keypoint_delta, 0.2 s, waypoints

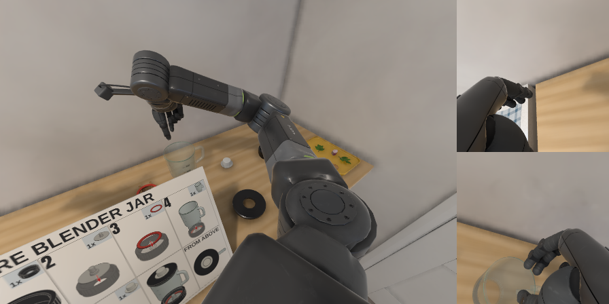R -185 306 449, 1 100 0, -21 0 98, 28, tips 15 26 124, 24 68 125, 7 68 125, -10 40 66, -22 39 60. L -515 305 174, 0 100 0, 81 0 -59, 96, tips 15 12 123, 21 -106 124, 4 -106 125, -13 -107 122, -28 -104 102. Base. Head -54 41. Camera 555, 0 66 76, 100 -1 0

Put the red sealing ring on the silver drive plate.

R458514480492501500504501502t500500500i500501500m500500500r500500500l500500500 L500501500 B500500500
